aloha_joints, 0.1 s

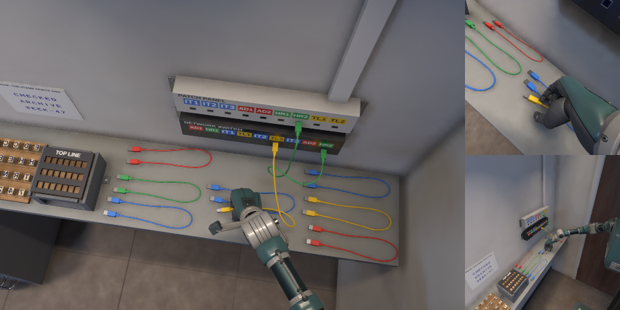R joints 39 48 -57 92 50 -45 29, 572 -159 866, -5 17 -98, 97 25 -1, 14, tips 15 26 125, 15 67 126, 7 44 74, -10 40 66, -21 40 59. Torso joints 790. Base. Camera 247 -204 2076, 38 6 -93, 16 -99 0
[0.676, 0.836, -1.003, 1.608, 0.878, -0.786, 0.505, 0.15, 0.015, 0.026, 0.125, 0.015, 0.067, 0.126, 0.007, 0.044, 0.074, -0.010, 0.040, 0.066, -0.021, 0.040, 0.059, 0.790, 0.000, 0.000, 0.000]

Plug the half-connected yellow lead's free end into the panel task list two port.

[0.688, 0.818, -1.005, 1.582, 0.884, -0.787, 0.492, 0.15, 0.015, 0.026, 0.125, 0.015, 0.067, 0.126, 0.007, 0.044, 0.075, -0.010, 0.040, 0.067, -0.021, 0.040, 0.059, 0.790, 0.000, 0.000, 0.000]
